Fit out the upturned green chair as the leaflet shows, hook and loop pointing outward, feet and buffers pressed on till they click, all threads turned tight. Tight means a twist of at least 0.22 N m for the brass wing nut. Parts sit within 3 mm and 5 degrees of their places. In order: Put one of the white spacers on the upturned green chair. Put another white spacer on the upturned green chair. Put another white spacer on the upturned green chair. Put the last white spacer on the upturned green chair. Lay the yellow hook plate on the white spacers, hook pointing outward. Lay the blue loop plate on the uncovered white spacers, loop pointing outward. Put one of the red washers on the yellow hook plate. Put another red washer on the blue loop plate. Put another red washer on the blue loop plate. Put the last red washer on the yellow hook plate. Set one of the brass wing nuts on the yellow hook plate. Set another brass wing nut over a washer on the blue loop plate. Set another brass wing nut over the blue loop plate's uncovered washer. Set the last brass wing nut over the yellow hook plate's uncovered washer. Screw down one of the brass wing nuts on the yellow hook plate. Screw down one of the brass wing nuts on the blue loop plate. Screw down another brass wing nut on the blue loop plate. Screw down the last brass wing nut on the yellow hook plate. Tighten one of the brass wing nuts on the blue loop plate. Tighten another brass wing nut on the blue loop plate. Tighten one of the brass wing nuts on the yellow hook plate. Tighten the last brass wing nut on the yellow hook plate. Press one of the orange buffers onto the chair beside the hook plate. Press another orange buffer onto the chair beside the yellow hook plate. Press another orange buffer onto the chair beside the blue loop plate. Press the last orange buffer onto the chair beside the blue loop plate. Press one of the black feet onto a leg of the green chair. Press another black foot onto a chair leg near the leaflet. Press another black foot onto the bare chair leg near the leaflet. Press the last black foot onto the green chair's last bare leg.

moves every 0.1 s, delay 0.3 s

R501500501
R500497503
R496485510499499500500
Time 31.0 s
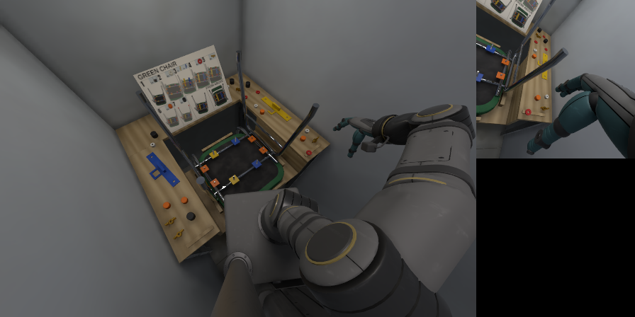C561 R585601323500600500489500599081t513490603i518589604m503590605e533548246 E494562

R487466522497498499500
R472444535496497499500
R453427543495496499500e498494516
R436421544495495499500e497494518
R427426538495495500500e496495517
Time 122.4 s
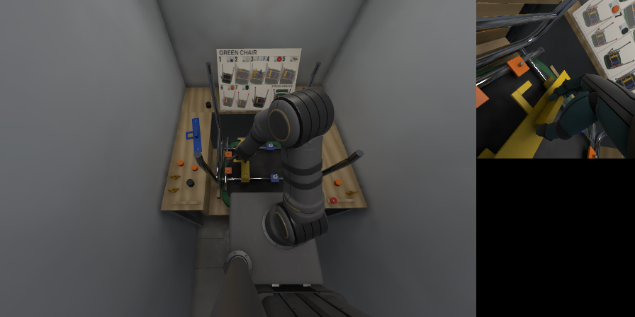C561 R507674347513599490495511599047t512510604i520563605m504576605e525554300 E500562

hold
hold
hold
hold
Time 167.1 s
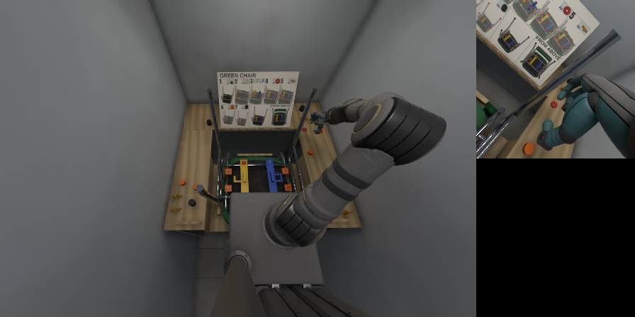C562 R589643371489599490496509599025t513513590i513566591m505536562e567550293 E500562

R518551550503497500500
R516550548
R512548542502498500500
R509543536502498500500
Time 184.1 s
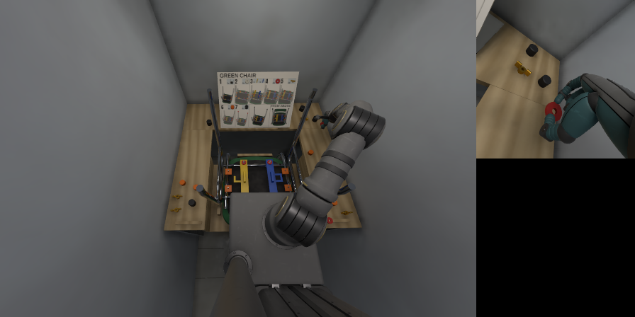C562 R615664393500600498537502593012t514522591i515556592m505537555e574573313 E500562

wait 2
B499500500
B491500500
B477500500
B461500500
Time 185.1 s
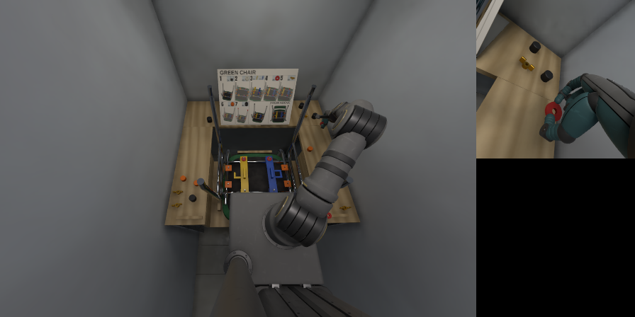C562 R611669386499600497537503593012t514522591i515556592m505537555e569578306 E500562

B464500500
B479500500
hold
hold
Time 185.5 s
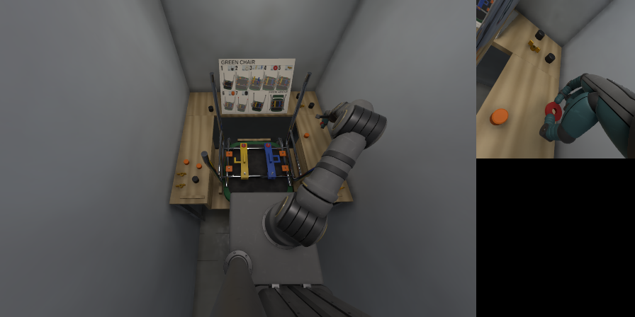C562 R613662391499600498537502593012t514522591i515556592m505537555e572572312 E500562

hold
hold
hold
hold
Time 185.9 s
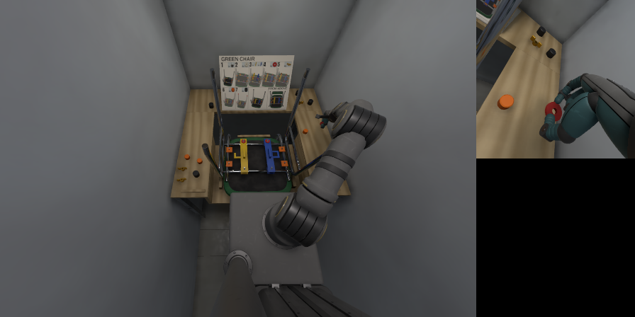C561 R612666395499600498537503593012t514522591i515556592m505537555e572575315 E500562

hold
R491502494499502500500
R481504488498503501500
R466507479496504501500
R455511471495505501500
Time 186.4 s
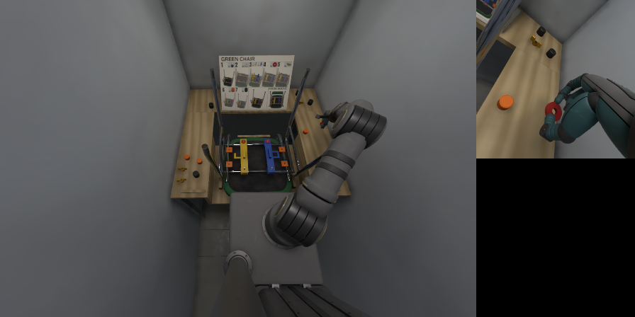C561 R612666394499600498537503593012t514522591i515556592m505537555e572575314 E500562

R446514466495505500500
R442516462495505500500
R441518461495505500500
R440520459496505500500
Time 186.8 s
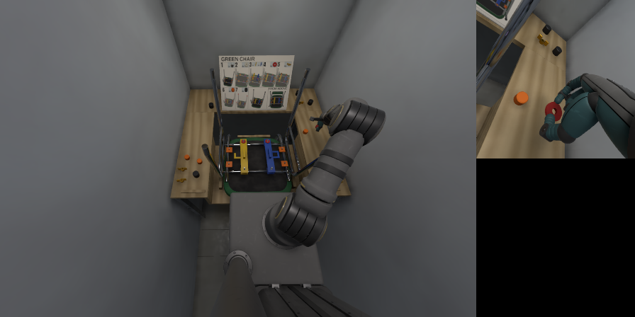C562 R609669387498600495540506591012t514522591i515556592m505537555e571571312 E500562

R441521459497504501500
R442521457498504501500
R443521456499503502500
R444521455500503502500
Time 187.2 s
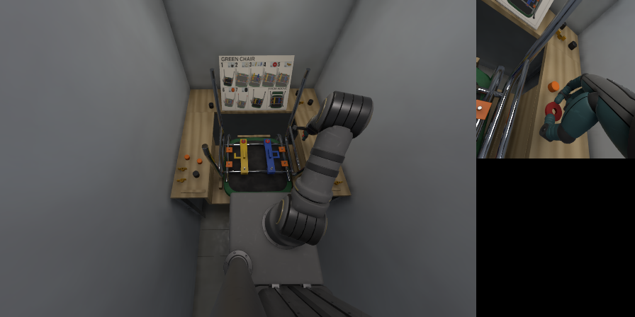C561 R586674377498599490545510589012t514522591i515556592m505537555e554563314 E500562

R445521453501502503500
R446521453502502503500
R450524455502502503500
R456527460502502504500
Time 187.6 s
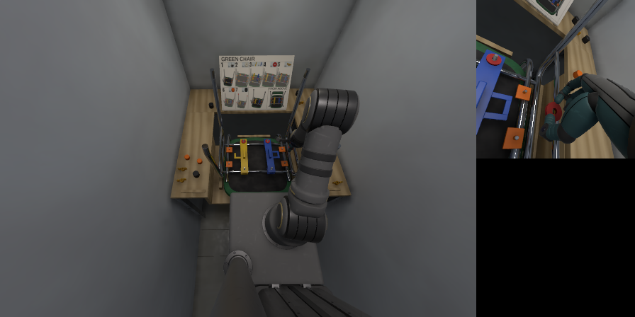C561 R567680363496599489548511587012t514522591i515556592m505537555e546560313 E500562

R467528470
R479526480
R489518489
R495510495501500501500
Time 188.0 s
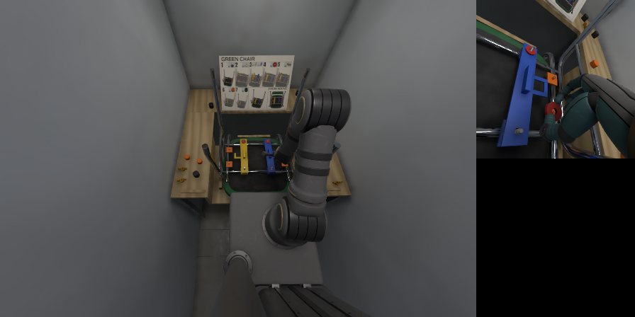C561 R551688349493599492550511586012t514522591i515556592m505537555e543562314 E500562

hold
hold
hold
hold
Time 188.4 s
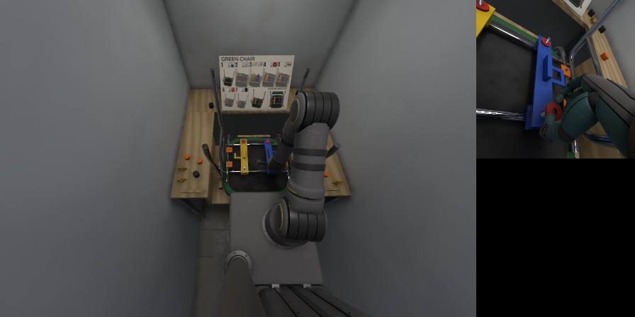C561 R545694344491599492550511586012t514522591i515556592m505537555e543567319 E500562

R501502502498500500500
R502504502497500499500
R502504502
R501504501
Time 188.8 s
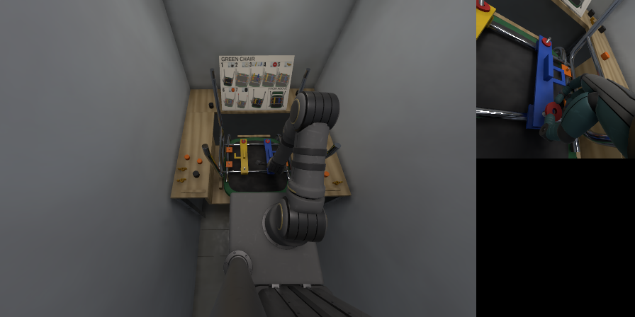C561 R545695344491599493550511586012t514522591i515556592m505537555e543567319 E500562

R501504501
R500505501
R500505500
R500506500
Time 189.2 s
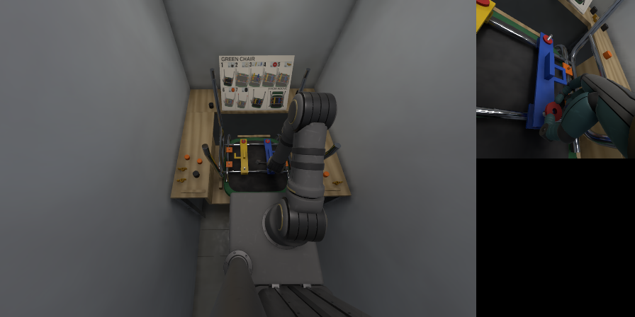C561 R546696344492599490550512585012t514522591i515556592m505537555e542568320 E500562

hold
hold
hold
hold
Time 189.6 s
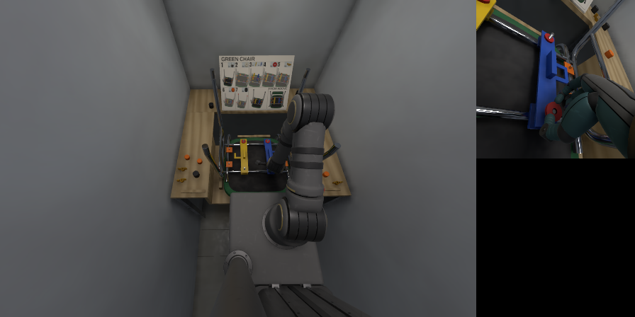C561 R546698345492599491550512585012t514522591i515556592m505537555e542570321 E500562

R501505500
R500510499
R500511499
R500508500t500501499i500496498m500501499
Rt500501500i500499500m500500499
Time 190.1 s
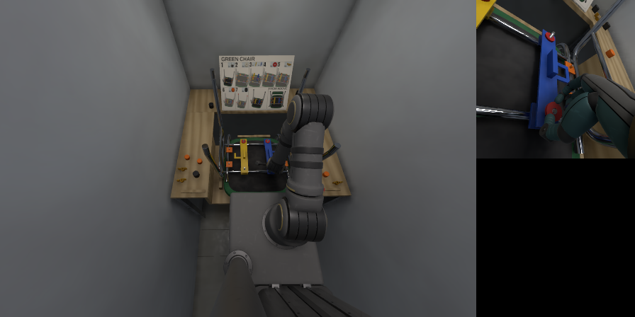C561 R546699344492599491550512585012t514522591i515556592m505537555e542571322 E500562

R501502500t500499500i500501500m500499500
Rt500499500i500502500m500499501
Rt500497500i500502500
Rt500497500i500503500
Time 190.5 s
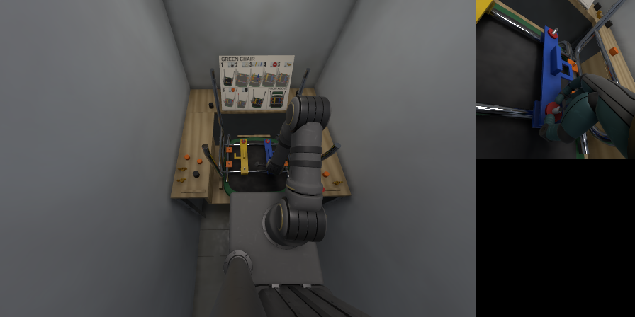C561 R546702344492599491550512585012t514521591i515556592m505537554e543574323 E500562

Rt499494500i499506500m500500501
Rt499494500i499509500m500500504
Ri498509500m500500505
Ri499507500m500500505
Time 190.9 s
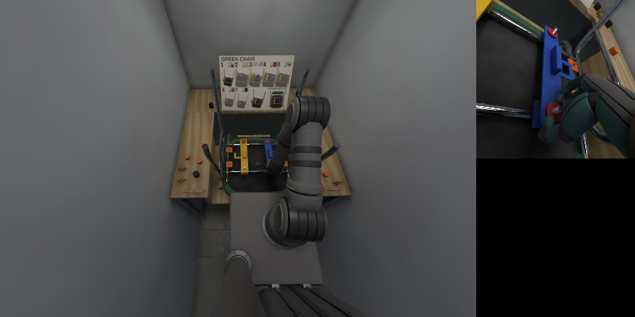C561 R546702344492599491550512585016t514518591i515558591m505536555e543574324 E500562

Ri499505500
Rm500500502
hold
Ri499501501
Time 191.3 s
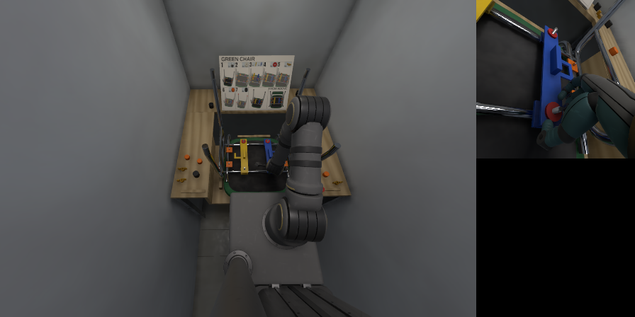C561 R546702344492599491550512585025t513513591i513566591m505536560e543574324 E500562

Ri499500501
hold
Ri500499501
R501499501
R504490504
R508479508499499500500i500499501
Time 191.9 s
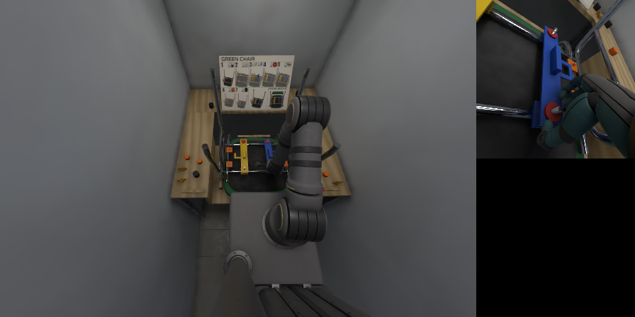C561 R546702344492599491550512585026t513513591i513567591m505536562e543574324 E500562

R519468517499498499500i500499500
R529462525498496498500
R540462534498495498500i500499499
R547465539497494498500
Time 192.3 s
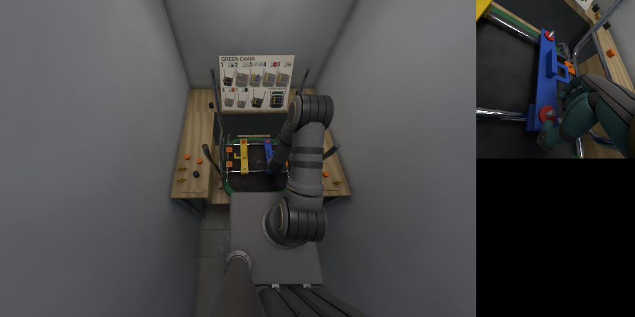C561 R547698346492599490550513586026t513513591i513566592m505536562e543571322 E500562

R552470541497493499500
R555474543496491499500
R557477544497490500500
R558481544497489501500
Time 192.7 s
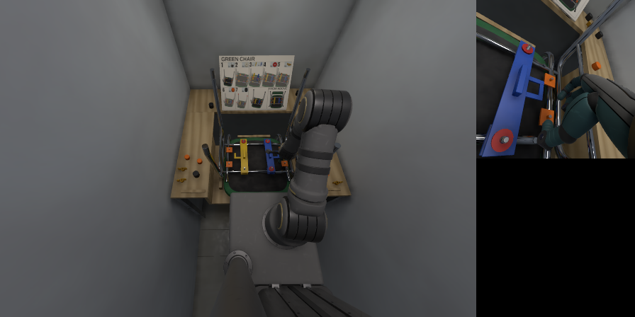C561 R559687356494599487546514588025t513513591i513565591m505536562e545563315 E500562

R560485542498486504500
R561489539498484506500
R561494529500482509500
R557497516501480511500e567536479
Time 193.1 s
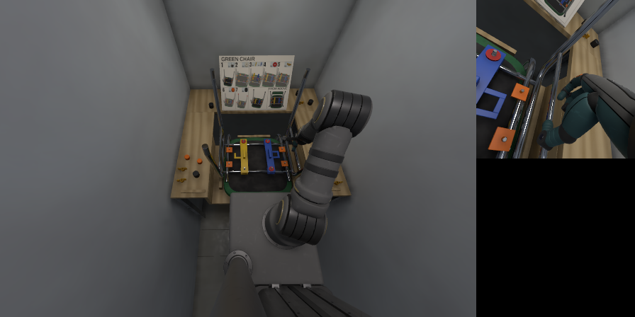C561 R576680370496598483535517592025t513513591i513565591m505536562e554563313 E500562

R550500492504480512500
R541500469506481511500
R530500449508485509500
R520498436508488506500
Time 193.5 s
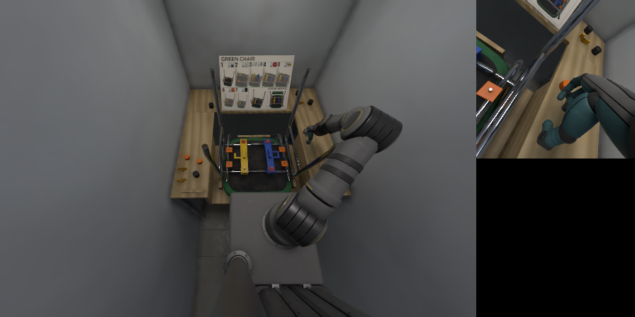C561 R594678378490597480515522597025t513513591i513565591m505536562e574572310 E500562

R512497430508491504500
R507496427507493502500
R505496425506495501500
R502497425505496500500
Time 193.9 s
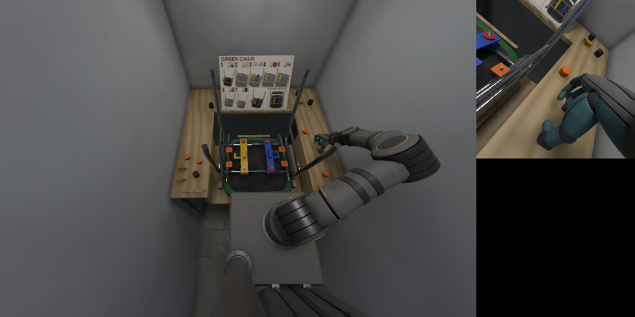C562 R609679361484598485497515599025t513513591i513565591m505536562e595577292 E500562

R501498425505497500500
R500500426505497499500
R499503429505497499500
R499506435505497499500
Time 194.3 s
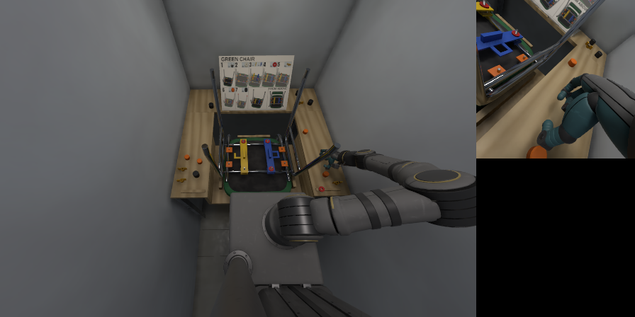C562 R610678338484598491491508599025t513513591i513565591m505536562e600574270 E500562

R498511449
R499514464502498500500
R499511480
hold
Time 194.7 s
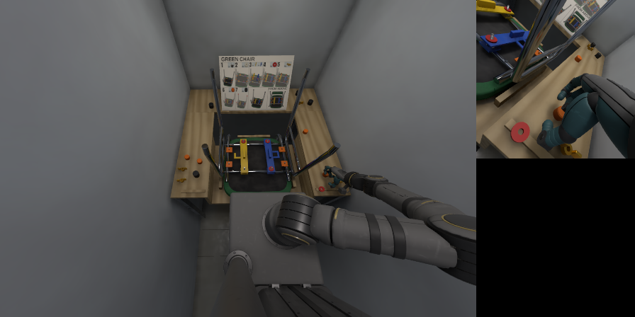C562 R610679316486599497488502599025t513513591i513565591m505536562e598574250 E500562

R500503497500499500500
R500501500
R500500501500500500500
R500500501
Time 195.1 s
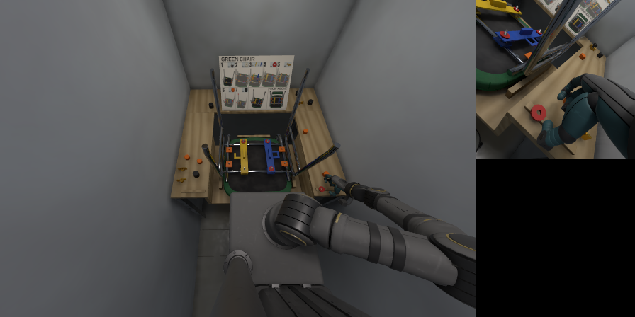C562 R610682309486599498486500599025t513513591i513565591m505536562e597576242 E500562

R499501501
R497508502
R494515504
R493521504
R495522503
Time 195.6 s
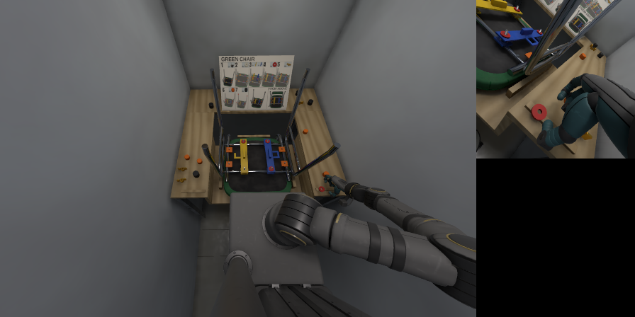C562 R610683309486599498486500599025t513513591i513565591m505536562e597577242 E500562

R496519502
R498515501t500502499i500497500
R498510501t501504499i501495500
R499507501t501504500
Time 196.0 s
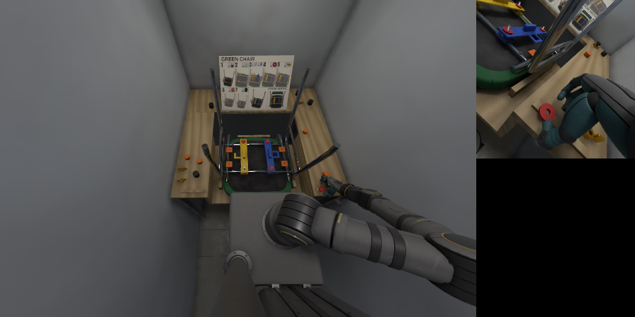C562 R608689310485599498486500599025t513513591i513565591m505536562e599581242 E500562

R500504500500501500500i501495500
Rt500502500i500495500
Rt500502500i500495500
Rt500503500i500495500
